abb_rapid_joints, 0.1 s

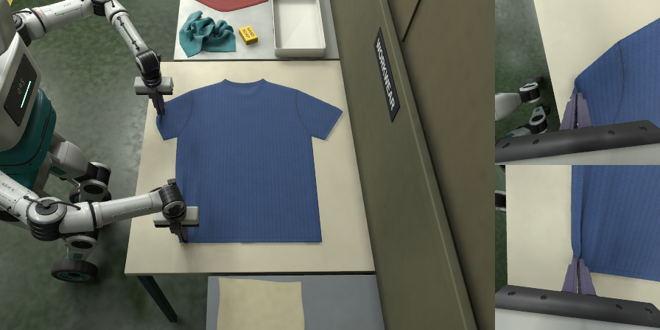R joints 90 34 -111 60 -79 73 -67, 588 -304 16, 0 0 -100, 100 1 0, 4. L joints 82 43 -96 99 83 -79 -33, 464 202 16, 0 0 -100, 100 1 0, 3. Torso joints 341. Base. Camera 793 -829 1310, 0 52 -85, 100 0 0
T_ROB_R: MoveAbsJ [90.4,34.5,-110.5,59.9,-79.3,72.5,-66.9], vmax, fine, tool0;
T_ROB_R: g_MoveTo 4.1;
T_ROB_L: MoveAbsJ [82.4,43.2,-96.3,99.2,82.7,-79.5,-32.7], vmax, fine, tool0;
T_ROB_L: g_MoveTo 3.0;
Set_torso [341.1];
Set_base [0.0,0.0,0.0];

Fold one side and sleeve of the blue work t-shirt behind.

T_ROB_R: MoveAbsJ [91.1,35.5,-110.6,61.6,-79.5,72.9,-66.2], vmax, fine, tool0;
T_ROB_R: g_MoveTo 0.0;
T_ROB_L: MoveAbsJ [82.9,43.7,-96.0,100.3,83.0,-80.1,-32.2], vmax, fine, tool0;
T_ROB_L: g_MoveTo 0.0;
Set_base [-0.1,0.0,0.0];
